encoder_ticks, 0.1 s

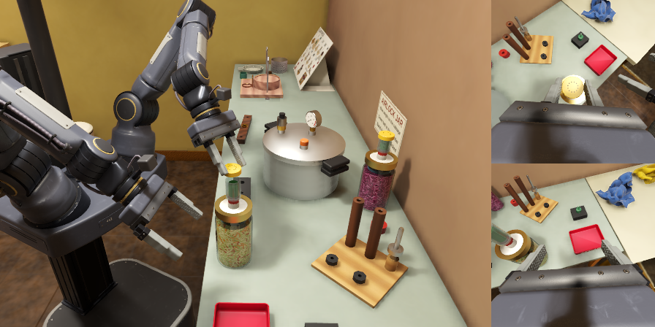R joints -11 13 -7 122 54 -4 105, 522 -168 228, 74 21 -64, 27 -96 0, 110. L joints 10 29 52 106 106 -46 56, 517 23 278, 61 -22 -76, -35 -94 -1, 43. Torso joints 492. Base. Camera 888 -599 723, -41 75 -52, 88 48 0
1919,2198,1966,3438,2658,1998,3245,110,2163,2379,2645,3258,3257,1519,2681,43,492,0,0,2048

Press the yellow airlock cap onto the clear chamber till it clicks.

1919,2198,1966,3438,2657,1998,3246,110,2157,2404,2645,3237,3258,1525,2655,33,492,0,0,2048
